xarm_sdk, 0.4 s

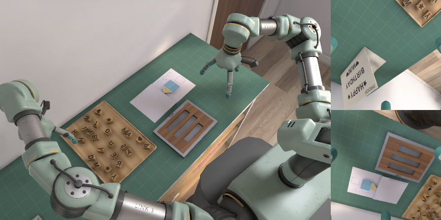R 425 -182 306, -1 0 -100, 0 100 0, 142, tips 0 -82 147, 71 41 147, -71 41 147. L 540 477 315, -12 12 -99, -18 -98 -10, 142, tips 0 82 147, 71 -41 147, -71 -41 147. Base. Camera 66 379 1046, 43 -33 -84, -61 -79 1
right.set_servo_cartesian([424.5, -181.8, 305.7, 179.9, -0.3, 179.9])
right.set_gripper_position(850)
right.move_thumb(0.0, -81.8, 146.7)
right.move_index(70.7, 40.7, 146.7)
right.move_middle(-70.8, 40.7, 146.7)
left.set_servo_cartesian([540.5, 477.0, 314.6, -174.2, 8.1, -9.3])
left.set_gripper_position(850)
left.move_thumb(0.0, 82.0, 146.6)
left.move_index(71.1, -41.0, 146.5)
left.move_middle(-71.1, -41.1, 146.5)
base.move(0.0, 0.0, 0.0)

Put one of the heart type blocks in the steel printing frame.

right.set_servo_cartesian([423.2, -180.5, 306.5, 179.9, -0.1, 179.9])
left.set_servo_cartesian([539.1, 478.3, 314.7, -174.3, 8.0, -9.3])
base.move(-14.3, 39.5, -10.9)
